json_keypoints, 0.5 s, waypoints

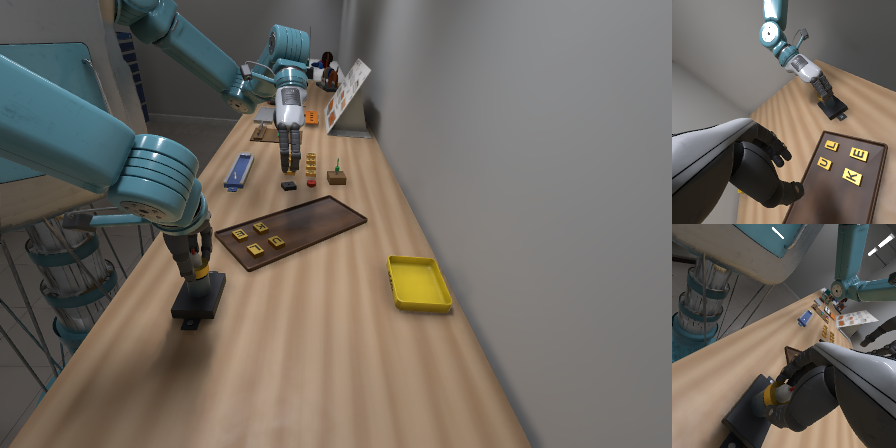R 426 -7 75, 0 0 -100, -55 84 0, 31, tips 16 24 124, 22 69 125, 4 69 125. L 429 242 171, 0 0 -100, -66 75 0, 33, tips 15 -22 125, 21 -70 125, 4 -71 125. Base. Camera 776 -279 423, -33 78 -53, 89 45 9
{"right": {"points": [425.2, -7.8, 195.3, 439.5, -28.7, 75.3, 412.0, 13.7, 75.3], "thumb": [15.7, 23.5, 124.4], "index": [21.7, 69.2, 125.3], "middle": [3.8, 68.9, 125.0]}, "left": {"points": [429.2, 242.5, 290.8, 412.0, 262.5, 170.7, 447.0, 222.2, 170.8], "thumb": [14.9, -22.3, 124.6], "index": [21.1, -70.4, 125.3], "middle": [4.3, -71.0, 125.2]}, "base": [0.0, 0.0, 0.000]}

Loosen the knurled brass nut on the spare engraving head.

{"right": {"points": [426.3, -6.6, 196.1, 443.8, -6.8, 76.1, 409.0, -5.4, 76.1], "thumb": [14.7, 36.6, 121.2], "index": [21.2, 63.3, 123.4], "middle": [4.8, 65.9, 124.2]}, "left": {"points": [428.9, 243.1, 290.4, 411.7, 262.7, 170.2, 446.6, 222.7, 170.5], "thumb": [14.4, -22.5, 124.3], "index": [21.1, -70.5, 125.6], "middle": [4.2, -71.3, 125.4]}, "base": [-0.3, -0.4, 0.000]}
